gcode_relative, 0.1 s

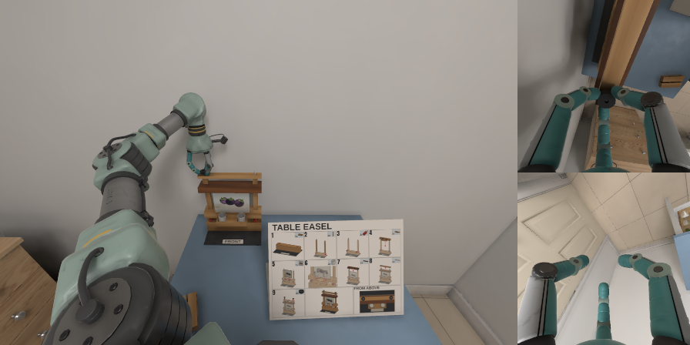R 475 -407 397, 43 -23 -87, 31 95 -10, 51, tips 0 -33 146, 29 16 147, -29 17 146. L 360 692 319, 1 1 -100, 6 -100 0, 22, tips 0 21 147, 13 -7 147, -18 -11 147. Base. Head 48 31. Camera 85 68 695, 57 64 -51, 74 -67 0

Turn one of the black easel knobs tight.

T1 G91 G1 X0.0 Y0.0 Z0.0 A0.0 B0.0 C0.0 S50.4
T2 G91 G1 X-0.3 Y0.1 Z0.0 A0.2 B0.0 C-11.7 S7.1
T2 M100 (thumb) 0.0 -1.2 -0.4
T2 M100 (index) -1.9 0.1 -0.9
T2 M100 (middle) 1.0 1.3 -1.1
